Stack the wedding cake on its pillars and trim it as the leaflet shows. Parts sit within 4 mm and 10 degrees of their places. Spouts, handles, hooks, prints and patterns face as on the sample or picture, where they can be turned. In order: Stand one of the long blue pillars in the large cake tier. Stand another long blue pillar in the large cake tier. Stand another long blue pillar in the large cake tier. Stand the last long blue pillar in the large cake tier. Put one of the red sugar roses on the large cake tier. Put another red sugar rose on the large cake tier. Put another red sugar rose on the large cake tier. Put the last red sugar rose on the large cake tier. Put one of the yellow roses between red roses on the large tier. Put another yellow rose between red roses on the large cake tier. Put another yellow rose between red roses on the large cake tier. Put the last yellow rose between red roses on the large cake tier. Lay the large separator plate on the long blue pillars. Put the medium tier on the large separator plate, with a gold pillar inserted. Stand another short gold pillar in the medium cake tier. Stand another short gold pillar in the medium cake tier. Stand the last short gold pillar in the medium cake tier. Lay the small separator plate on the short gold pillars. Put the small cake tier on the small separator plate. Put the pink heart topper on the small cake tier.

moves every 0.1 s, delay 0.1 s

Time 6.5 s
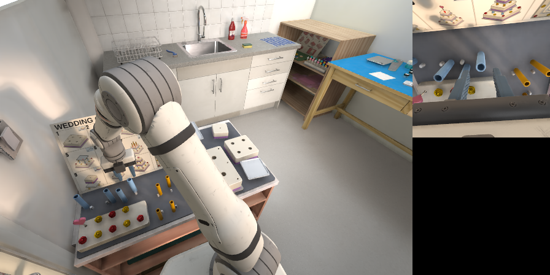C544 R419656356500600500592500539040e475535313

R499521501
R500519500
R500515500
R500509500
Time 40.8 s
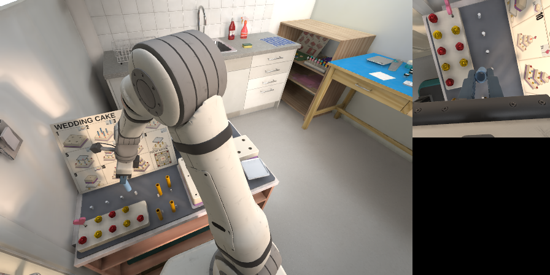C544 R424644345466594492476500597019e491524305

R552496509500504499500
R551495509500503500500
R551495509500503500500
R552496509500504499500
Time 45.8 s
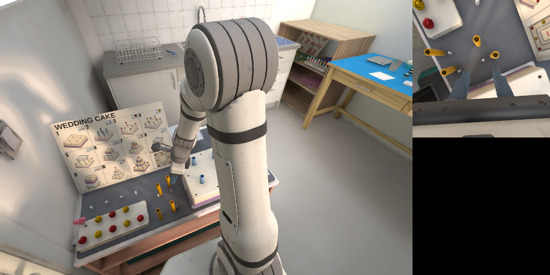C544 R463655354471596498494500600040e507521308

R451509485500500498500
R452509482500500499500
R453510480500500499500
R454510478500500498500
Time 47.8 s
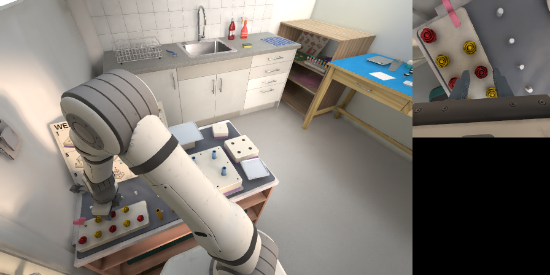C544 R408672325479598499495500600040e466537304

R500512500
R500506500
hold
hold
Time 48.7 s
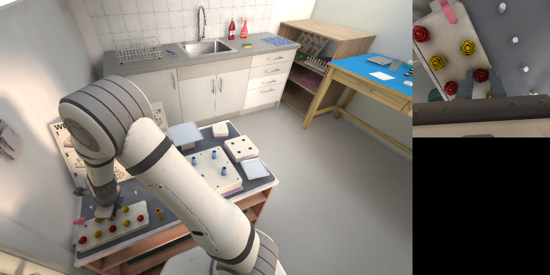C544 R408676325479598499495500600024e464539305

hold
R500491500500500500497
R501481500
R503472502500502500500
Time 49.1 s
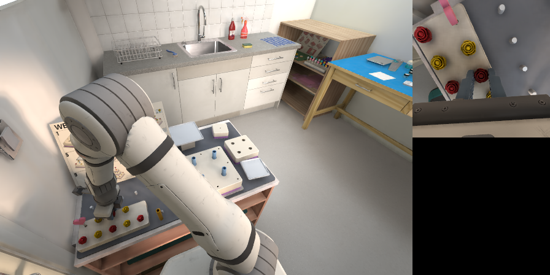C544 R408672325479598499495500600024e467537303

R506467506500505500500
R516469518500509500500
R527475530500512500500
R533484537500512500500
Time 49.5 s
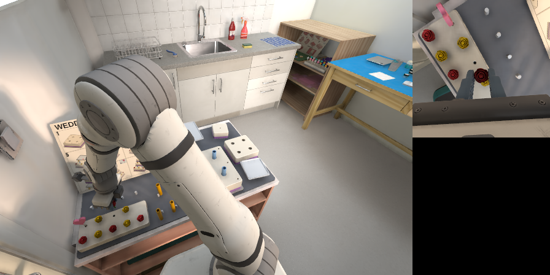C544 R413660331479598501505500600024e475531302

R535491538500511499500
R535494538500511499500
R535495539500511500500
R536496539500511500500
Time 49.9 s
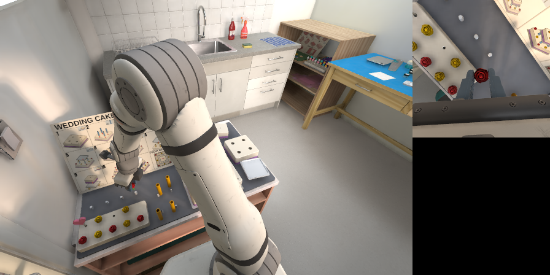C544 R428656348480598504522500598024e485527306

R536497538501511500500
R537497537501510499500
R539496536500510499500
R540496534500511500500
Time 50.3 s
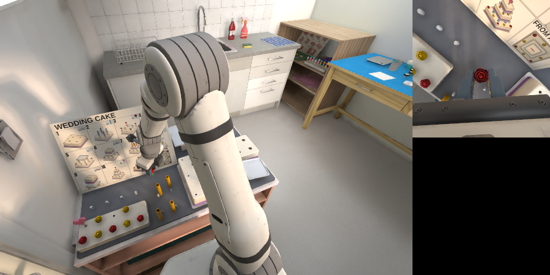C544 R444654364481598507537500593024e493526312

R541496533501511500500
R542496531501510499500
R543496530500510499500
R544496528500511500500
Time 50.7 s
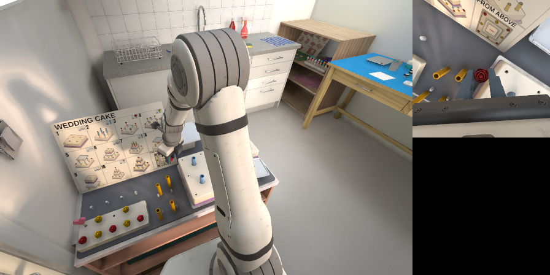C544 R462653379482598511551500586024e501526316

R545496527500511500500
R546496525501510499500
R546496524501510499500
R546496523500511500500
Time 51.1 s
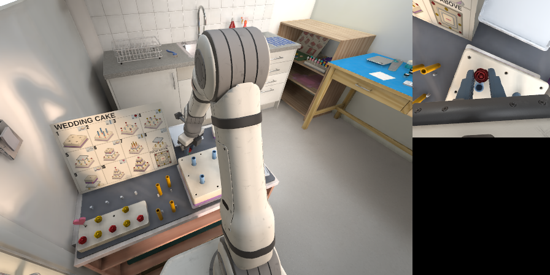C544 R485651392484598514566500575024e511526321

R547497523500511500500
R548498523500511499500
R546499523500511499500
R543504521500511500500
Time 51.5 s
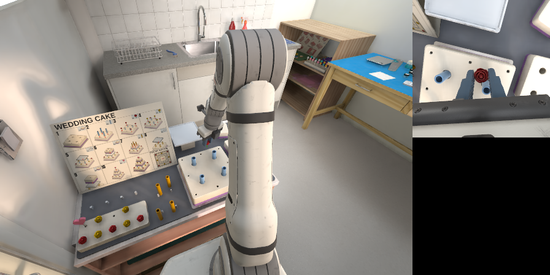C544 R505650402486598516578500563024e519528325

R537510518500510500500
R521515511500507499500
R506516503
R500510500
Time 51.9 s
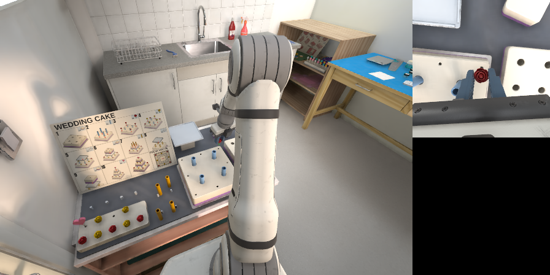C544 R515655407488598517584500555024e522531331

hold
hold
hold
R499505501504500501500
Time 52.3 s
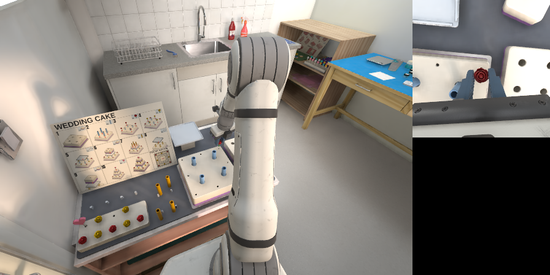C544 R515656407489598517584500555024e522532332

R499509502506500501500
R500510501504500501500
R500508501502500500500
R500508500
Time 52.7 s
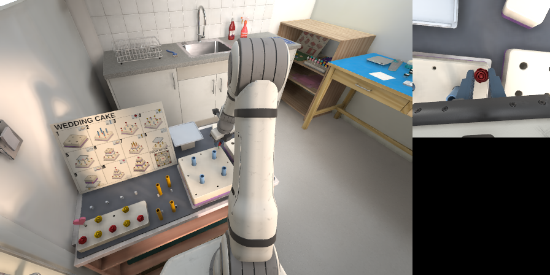C544 R515660407488596523584498555024e522533333

R500508500
R500512500
R500512501
R500512500
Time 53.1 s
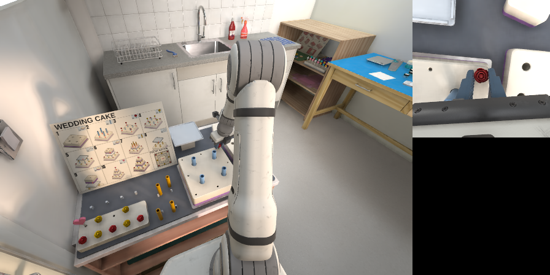C544 R515664407488597523584497555024e522534335

R500511500
R500508500
hold
hold
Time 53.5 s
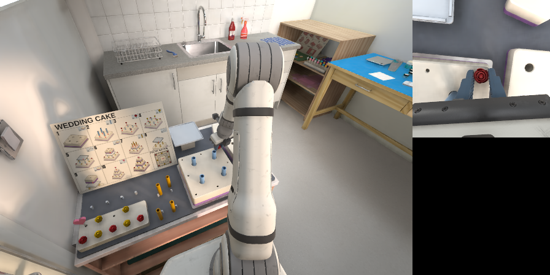C544 R515666408487596524584497555024e522535337

hold
R501503500
R501501500499500500516
R501500500
hold
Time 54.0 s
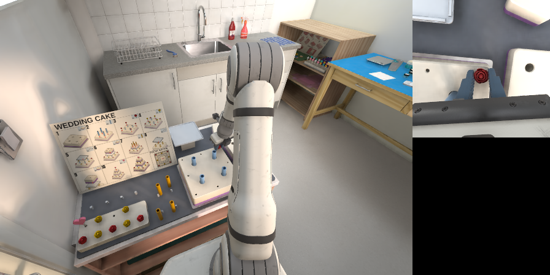C544 R515666407487596523584498555029e523535337

R500500500
R499500500
hold
hold
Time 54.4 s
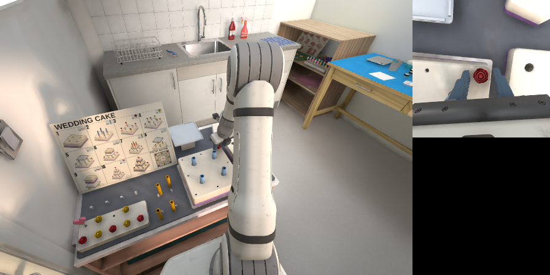C544 R515666407487597523584498555039e523535337

hold
R500491500
R500481500
R498469498
R494462494500501500500
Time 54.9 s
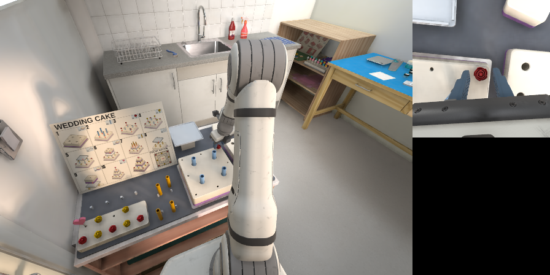C544 R514658407487596523584498555039e522532332

R484464484500502500500
R474471475499503500500
R466485469
R462497466499502500500
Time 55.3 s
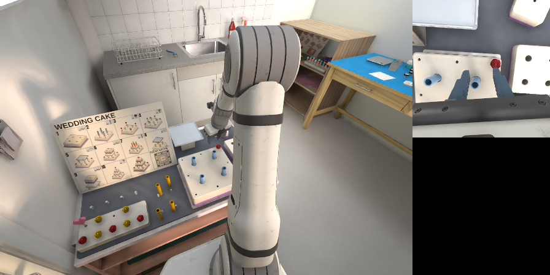C544 R506646400488597523585498552039e520525321

R461505465499502500500
R462508464499502500500
R462509464
R462509465499501500500
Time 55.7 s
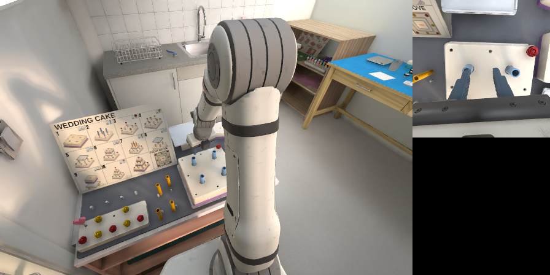C544 R487649382490597523587498549039e512521310

R462509465499502500500
R462509465499502501500
R462509464
R462509465499501501500
